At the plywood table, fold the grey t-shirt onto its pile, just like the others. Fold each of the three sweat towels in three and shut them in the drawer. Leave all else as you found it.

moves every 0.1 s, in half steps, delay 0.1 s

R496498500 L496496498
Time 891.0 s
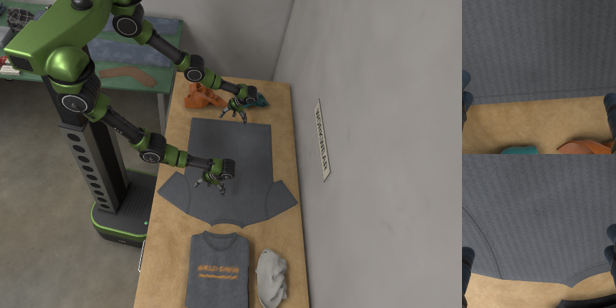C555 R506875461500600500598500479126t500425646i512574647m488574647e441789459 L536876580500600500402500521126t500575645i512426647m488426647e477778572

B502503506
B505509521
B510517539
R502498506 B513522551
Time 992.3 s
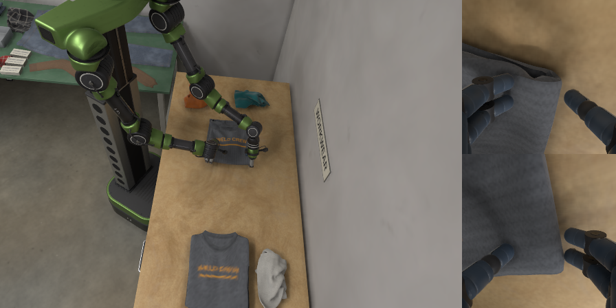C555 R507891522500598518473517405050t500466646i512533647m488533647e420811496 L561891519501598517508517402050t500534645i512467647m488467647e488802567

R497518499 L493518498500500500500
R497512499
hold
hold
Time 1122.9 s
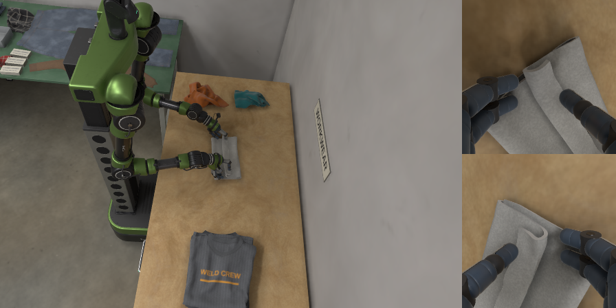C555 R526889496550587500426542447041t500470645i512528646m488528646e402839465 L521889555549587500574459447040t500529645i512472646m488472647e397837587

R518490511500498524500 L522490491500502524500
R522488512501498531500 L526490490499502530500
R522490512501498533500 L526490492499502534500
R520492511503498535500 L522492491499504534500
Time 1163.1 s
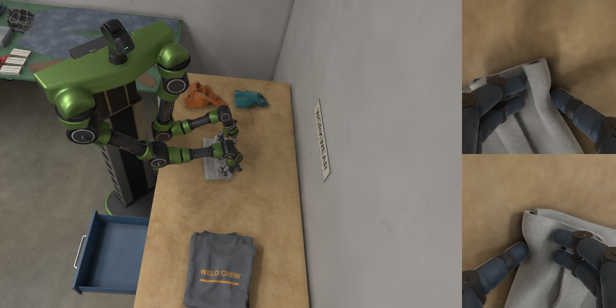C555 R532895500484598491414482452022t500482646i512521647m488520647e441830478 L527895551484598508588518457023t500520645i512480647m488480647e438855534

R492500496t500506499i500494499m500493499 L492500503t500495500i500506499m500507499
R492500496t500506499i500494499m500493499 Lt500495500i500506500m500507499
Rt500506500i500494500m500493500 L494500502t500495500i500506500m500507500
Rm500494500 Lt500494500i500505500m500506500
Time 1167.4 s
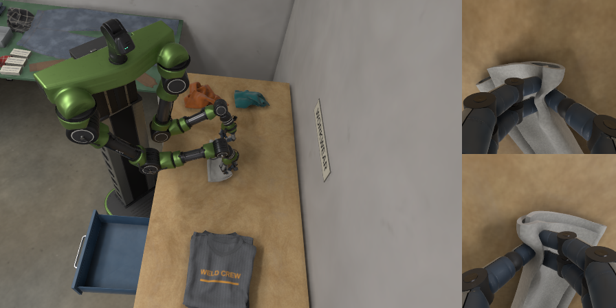C555 R529881494495600495410494456002t500489646i512508647m488507647e432839474 L527881546496600503584505446001t500513645i512495647m488495647e436854533

R509454455504496492500 L529454455497510492500
R507448444504498492500 L533446444497512490500
R506444440504498489500 L531444438494514489500
R502444433504500489500 L529444432494516489500
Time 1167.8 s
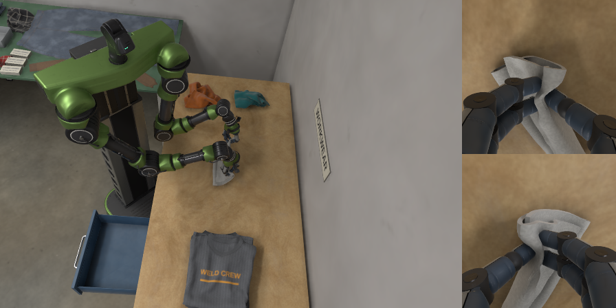C555 R531874487499600498411498454002t500489646i512508647m488507647e432839471 L532874539500600502581501441001t500513645i512495646m488495646e440855536

R496448432503502490500 L525448430495516491500
R490454432501506492500 L521454426495516491500
R485458431501510492500 L515460425497518492500
R479464430498514491500 L511464423497518492500
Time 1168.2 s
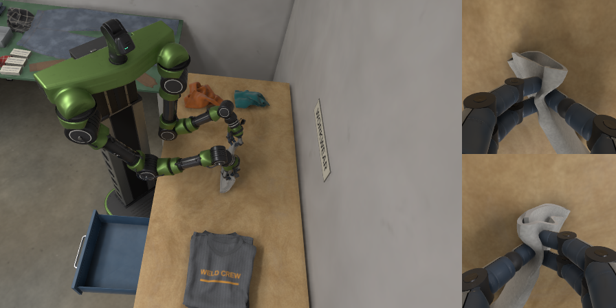C555 R530866476505600499410504456002t500489646i512508647m488507647e431840466 L537866527506600500575496434000t500513645i512495646m488496646e446856539

R472468428498516491500 L507466421497520492500
R467470424497518492500 L502470418497520492500
R461472424498520494500 L497472414497522492500m500522488
R457474422498520494500 L493472412497524492500
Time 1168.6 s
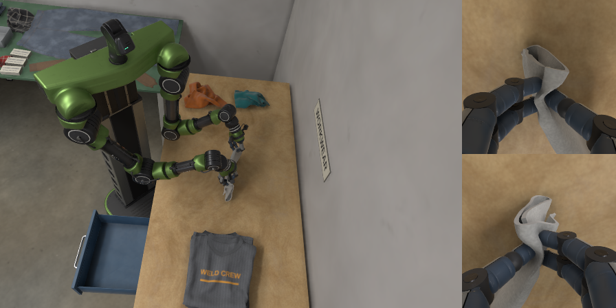C555 R527861464510600498407508464001t500489646i512508647m488507647e427842462 L539861514509600498567492427000t500513645i512495646m488496646e451857540

R453474423498522494500 L489474410498524494500
R449476421498522494500 L488476409498524494500
R446478423498522494500 L484478407498524494500
R444482424498522497500 L481480406496524495500
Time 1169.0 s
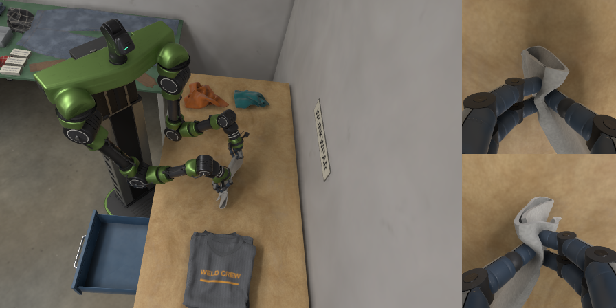C555 R520857451513599496404511475001t500489646i512508647m488507647e422845459 L538857500513599496557490418000t500513645i512495646m488496646e456857539

R443482426498522497500 L478482409496524495500
R441486427498522497500 L476486410496524495500
R441488430498520497500 L476488413496522495500
R442492434498520497500 L473492415498520497500
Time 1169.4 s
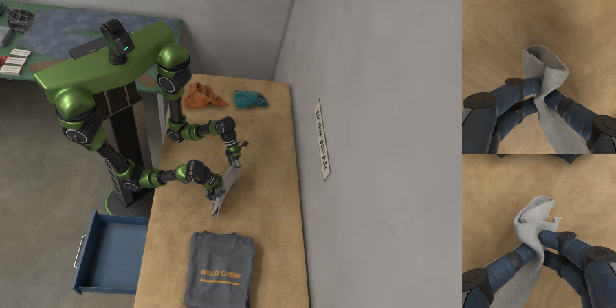C555 R511855439514599493402513487001t500489646i512508647m488507647e416848456 L535855484515599493545487412000t500513645i512495646m488496646e460857537

R443494436498520497500 L471494419496520498500
R441498440498518497500 L467496422496518498500
R438498442498518497500 L464498424496518498500
R433498443497518500500 L458498426498518497500
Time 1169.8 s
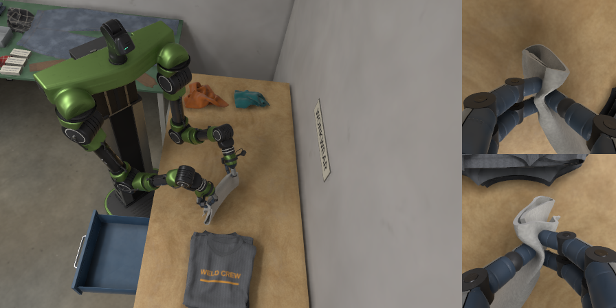C555 R502854428515598491401515497001t500489646i512508647m488507647e409851454 L530854471515598491535486408000t500513645i512495646m488496646e463857534

R430498445497518500500 L454498427498518497500
R427498448497516500500 L448498429498518497500
R424500450499516498500 L445500431497516500500
R419498451499516498500 L440498432497516500500
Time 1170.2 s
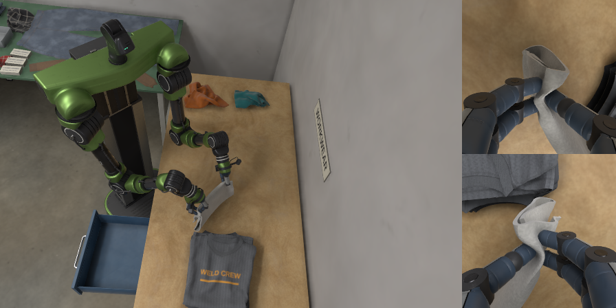C555 R491854419515598488401516506001t500489646i512508647m488507647e402853453 L523854459516598488526485405000t500513645i512495646m488496646e464856532

R416500453499516498500 L438498436497516500500
R419498457497514500500 L438498439499514498500
R422498461497512500500 L440500445499514498500
R433498468497510500500 L447500455499512498500
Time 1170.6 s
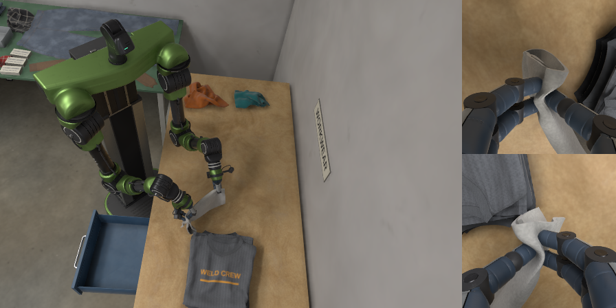C555 R478854412515598486402517514001t500489646i512508647m488507647e394855454 L514854449515598486518484403000t500512645i512495646m488496646e464856529

R445500474500510500500 L455498464
R459500483 L466498476498506501500
R471500489 L477498483498504501500
R484498495498502501500
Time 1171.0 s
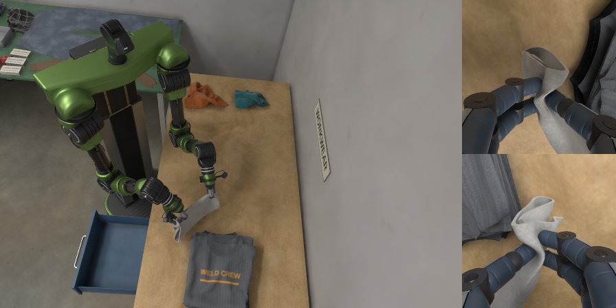C555 R470854407514598485403517519001t500489646i512507647m488507647e388856456 L507854442515598485513483402000t500512645i512495646m488496646e464856527

R493498498
hold
hold
hold
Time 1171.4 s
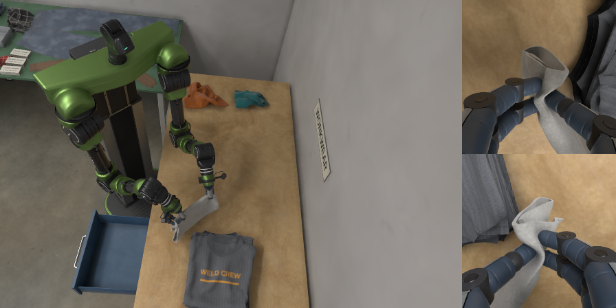C555 R468854407514598485403517519001t500489646i512507647m488507647e388856456 L506854441514598485513483402000t500512645i512495646m488496646e464856527

hold
hold
R500500503 L498500504
hold
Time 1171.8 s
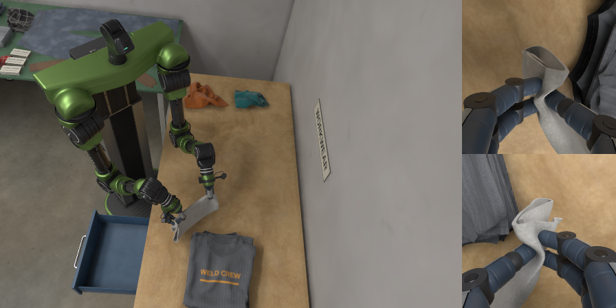C555 R469854407514598485403517519001t500489646i512507647m488507647e388856456 L506854442514598485513483402000t500512645i512495646m488496646e464856527

hold
L500498503
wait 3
B497497503
B492491508
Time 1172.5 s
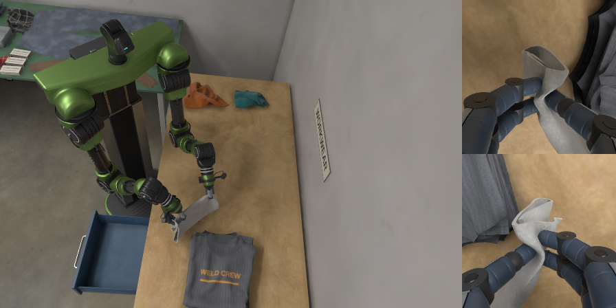C555 R469854407514598485403517519001t500489646i512507647m488507647e388856456 L506854442514598485513483402000t500512645i512495646m488496646e464856527

B486484516
B479476523
B473469530
B467462536
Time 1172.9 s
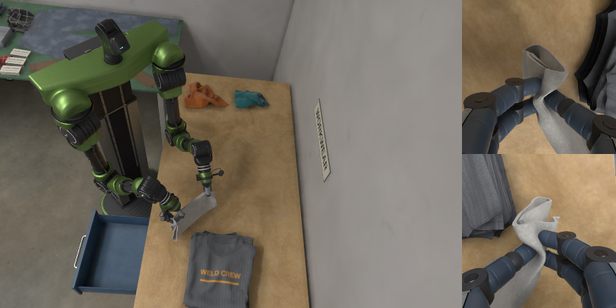C555 R466854409514598485403516515001t500489646i512508647m488507647e382856455 L502854446515598485517483403000t500512645i512495646m488496646e455856529

B464457542
R497498499 B460452546
B458449549
B455447551
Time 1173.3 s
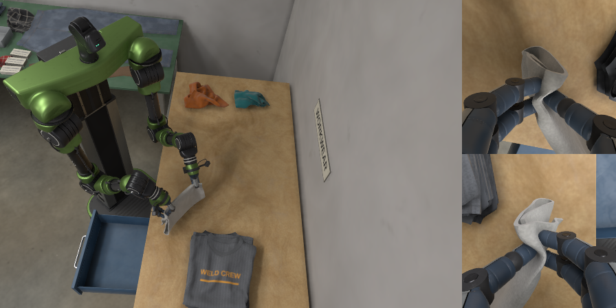C555 R454854416516598487401517504001t500489646i512508647m488506647e366856452 L486854457517598487528483405000t500512645i512496646m488496646e430856534

B454445553
B454445553
B456446552
R499500498502500499500 B457449550
